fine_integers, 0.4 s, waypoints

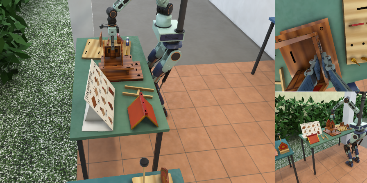R 489 250 940, 0 1 -100, -4 -100 -1, 7. Base. Camera 590 1979 1903, -14 -76 -63, -99 15 4
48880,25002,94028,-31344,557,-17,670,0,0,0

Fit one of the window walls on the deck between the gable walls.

48856,25033,93007,-31336,561,-24,2,6,-2,0
